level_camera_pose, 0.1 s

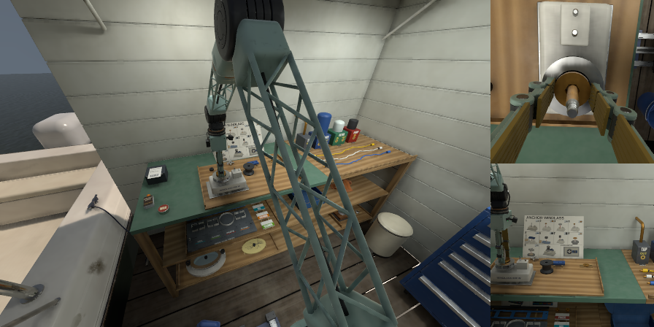R -147 572 791, 0 100 0, 23 0 -97, 57. Base. Camera 722, 0 55 83, 100 0 0
R463643448500600500523500403057 B500500500

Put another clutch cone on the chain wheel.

R463643448500600500523500403044
